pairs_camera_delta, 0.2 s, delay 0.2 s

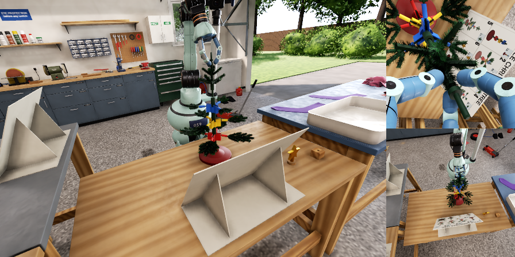R 75 -276 723, 28 95 16, 37 5 -93, 18, tips 0 -17 146, 14 8 146, -15 8 146. Base. Camera 537, -8 -90 -43

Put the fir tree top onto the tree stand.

position x=+1 y=+8 z=+3 grip=-15 thumb thumb_x=+0 thumb_y=+16 thumb_z=-8 index index_x=-20 index_y=-11 index_z=-12 middle middle_x=+20 middle_y=-11 middle_z=-12 | base forward=+0 left=+0 turn_left=+0.0
